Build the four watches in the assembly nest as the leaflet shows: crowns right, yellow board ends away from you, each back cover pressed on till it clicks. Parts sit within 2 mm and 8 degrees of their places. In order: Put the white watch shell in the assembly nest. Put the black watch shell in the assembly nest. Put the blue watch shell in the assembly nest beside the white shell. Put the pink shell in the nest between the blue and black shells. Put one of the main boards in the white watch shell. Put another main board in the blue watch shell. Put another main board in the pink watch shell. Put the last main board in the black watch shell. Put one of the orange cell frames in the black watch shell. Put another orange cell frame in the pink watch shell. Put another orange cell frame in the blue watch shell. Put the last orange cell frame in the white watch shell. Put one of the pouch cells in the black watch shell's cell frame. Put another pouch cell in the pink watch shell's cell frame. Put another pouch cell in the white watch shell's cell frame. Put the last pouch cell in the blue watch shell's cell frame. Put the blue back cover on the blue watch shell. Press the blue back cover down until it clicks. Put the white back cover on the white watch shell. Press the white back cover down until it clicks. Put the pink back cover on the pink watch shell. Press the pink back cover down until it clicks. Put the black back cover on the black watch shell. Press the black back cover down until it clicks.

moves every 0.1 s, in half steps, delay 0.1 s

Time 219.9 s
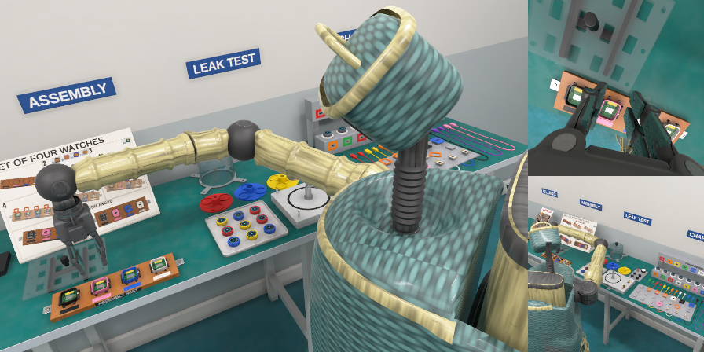C529 R377652440500600501584500554040e477608502

R580500571499480497500e571508576
R582496572499480497500
R582496572501482498500
R580496571501482498500
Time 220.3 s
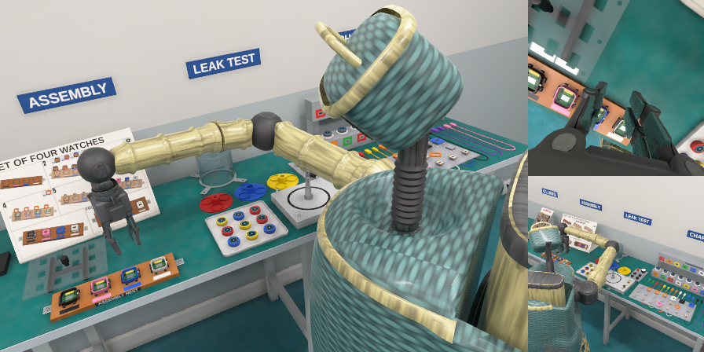C529 R394651455500600500576500565040e494609519

R580496571501480498500e584508562
R580498571499480497500e586512558
R580502571499480497500e589514555
R579502568501482498500e586508547
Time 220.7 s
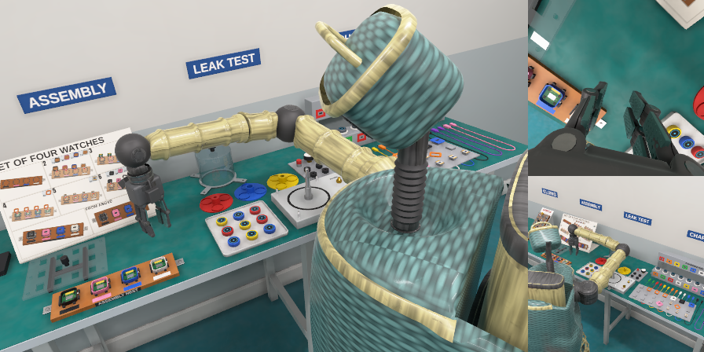C529 R412651470500600500565500576040e513611531

R574502564501484498500e584510542
R564502557501484498500
R546502540501488498500
R528502521501494498500
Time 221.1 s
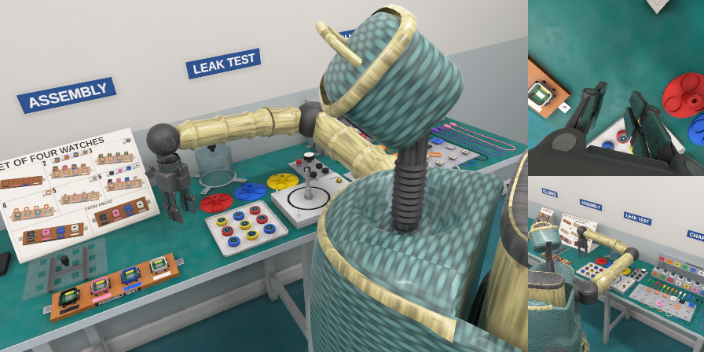C529 R426652482500600501557500582040e529613539

R511502509
hold
hold
hold
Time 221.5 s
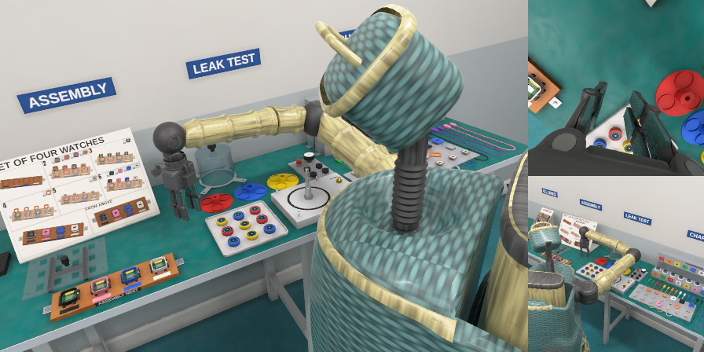C529 R427652483501600501556499583040e530613539

hold
B500500495
B500500485
B500500472
R504498502 B500500461
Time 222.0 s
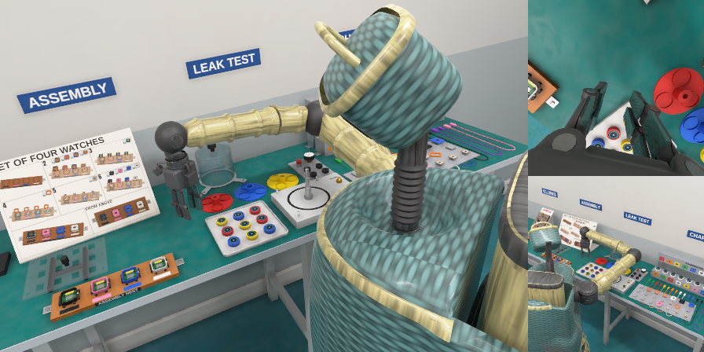C529 R431652487501600501559499581040e538613540

B500500451
B500500443
R502500501 B500500436
B500500429
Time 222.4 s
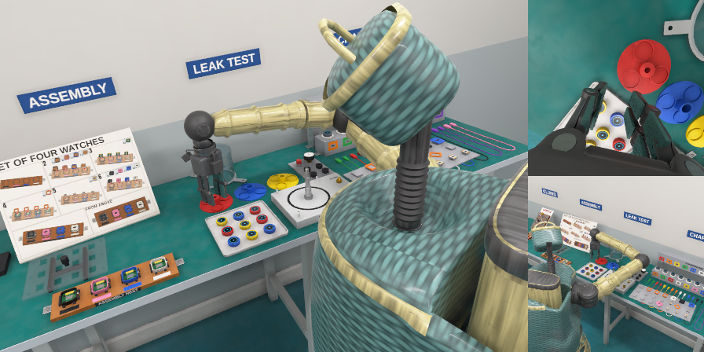C529 R452652505501600501570499571040e569613540

B500500424
B500500422
B500500421
B500500423
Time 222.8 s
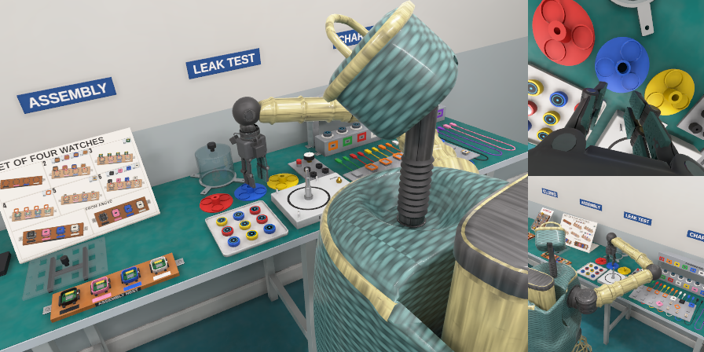C529 R487652525501600501585499553040e610613532

B500500426
B500500430
B500500436
B500500444
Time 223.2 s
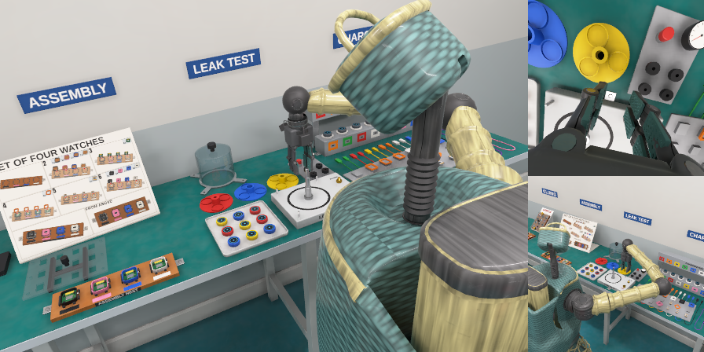C529 R525652536501600500594499533040e645613517

B500500453
R496500498 B500500463
B500500474
B500500486
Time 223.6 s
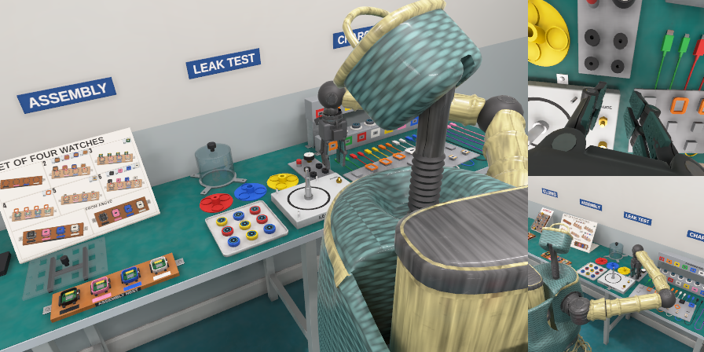C529 R549652538501600500598499520040e662613506

R496500500
hold
hold
hold
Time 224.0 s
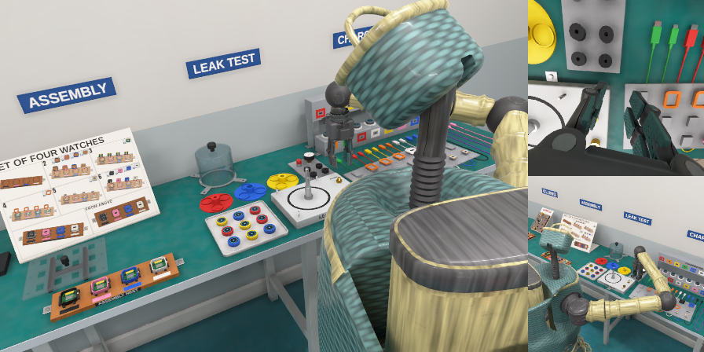C529 R550652538501600500598499519040e662613505

R515500505500496500500
R532502512500490500500
R553506519500484500500
R570510525500480500500
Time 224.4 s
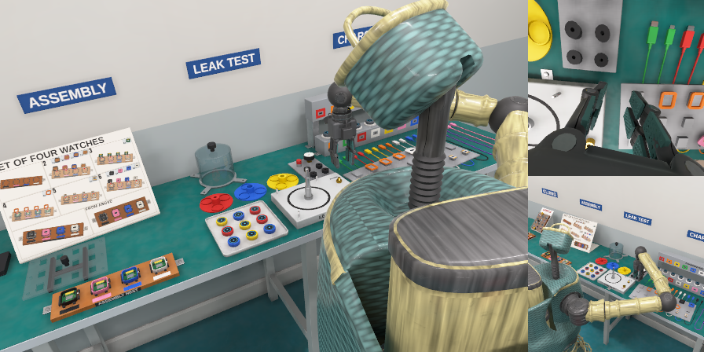C529 R554652540501600500597499524040e668613502

R577516528500478500500e557522471
R575522527500478500500
R570528525500480500500
R561524521500484500500
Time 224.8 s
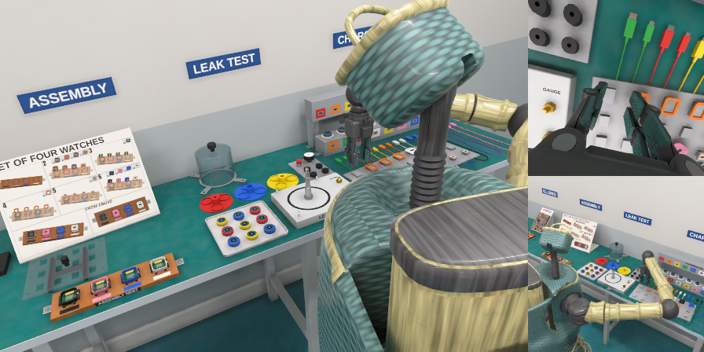C529 R571657546500600500592500540040e679617496

R544516515500488500500
R525510509501494498500
R509504504501498498500
hold
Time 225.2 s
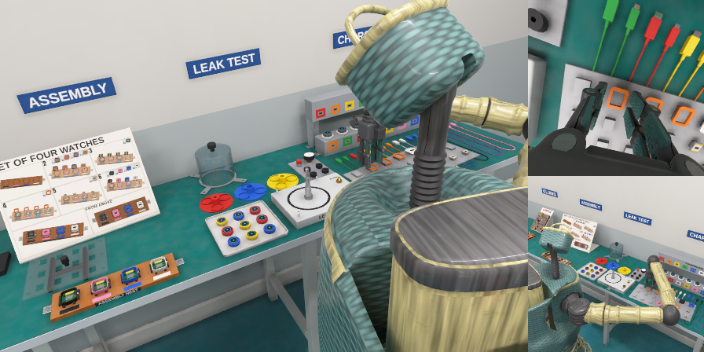C529 R579660548501600500589499546040e683618493

hold
hold
R501506498
R501512498
R498516499
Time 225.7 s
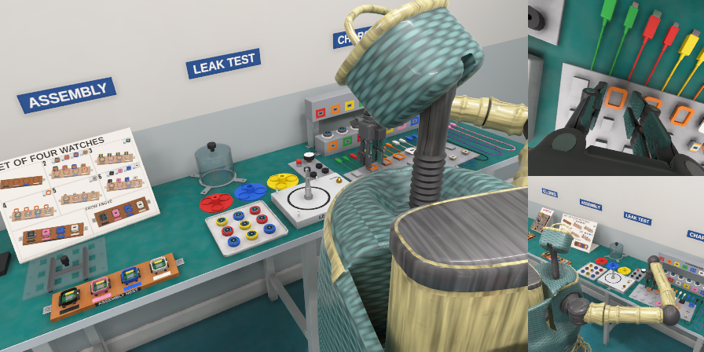C529 R579661548501600500589499546040e684619493

R496512498
R498508499
hold
hold
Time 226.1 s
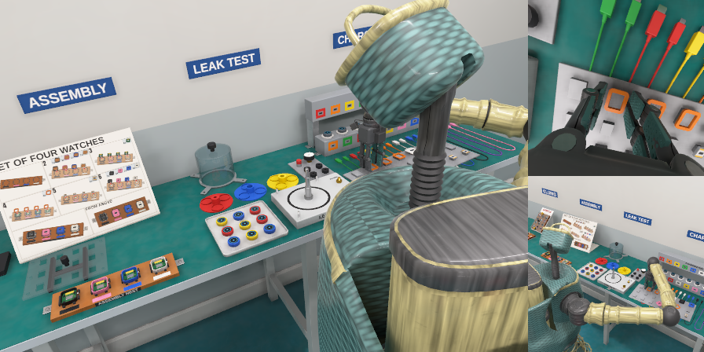C529 R579663548501600500589499546040e684619493

R498500499500498500490
hold
hold
hold
